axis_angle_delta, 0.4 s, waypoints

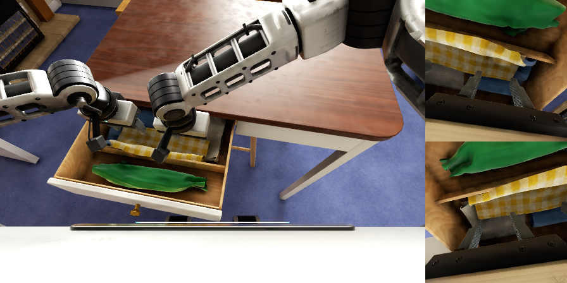R 356 60 745, 20 -4 -98, 18 98 -1, 60. L 385 225 744, 20 -4 -98, 17 99 0, 60. Base. Head 0 62. Camera 104 0 1191, 47 0 -88, 0 -100 0

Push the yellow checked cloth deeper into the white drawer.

right position: 0.5 -0.1 -3.4; rotation: 0.46 -0.11 0.88 0.5
left position: 0.4 -0.1 -3.4; rotation: 0.30 0.12 -0.95 0.4
base: 0.0 0.0 0.0
head: 0.0 -0.1
